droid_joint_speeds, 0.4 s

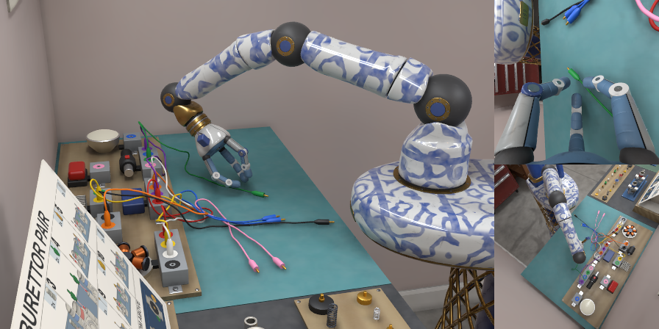R joints 23 69 7 56 1 103 10, 472 -123 861, -66 35 -67, 59 -32 -74, 24, tips 0 -20 147, 17 10 146, -17 10 147. Torso joints 538. Base. Camera 407 1186 1476, 4 -91 -41, -100 -4 1

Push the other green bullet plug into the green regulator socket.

[-0.02, -0.04, 0.00, 0.23, -0.06, -0.15, -0.08, 0.83, 0.000, 0.000, 0.000, 0.000, 0.000, 0.000, 0.000, 0.000, 0.000, 0.000, 0.000, 0.000, 0.000]
